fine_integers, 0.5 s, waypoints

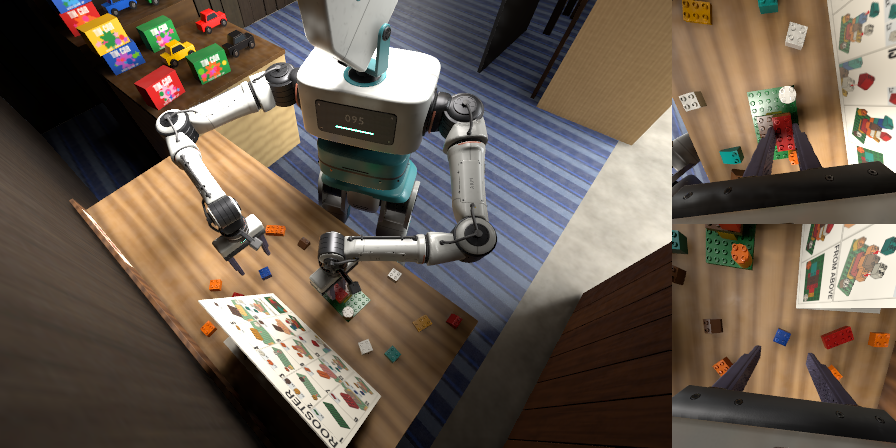R 447 -220 83, 0 0 -100, 89 -45 0, 84. L 443 44 54, 0 0 -100, 89 -45 0, 30. Base. Camera 749 195 938, -50 -22 -84, -34 94 -4
44651,-21964,8291,-26774,-16387,8,8374,44278,4423,5360,26752,16428,-69,3040,0,0,0

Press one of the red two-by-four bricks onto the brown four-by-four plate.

44645,-21974,8265,-26772,-16387,10,8374,44129,4912,3274,26835,16318,7,2093,0,0,3
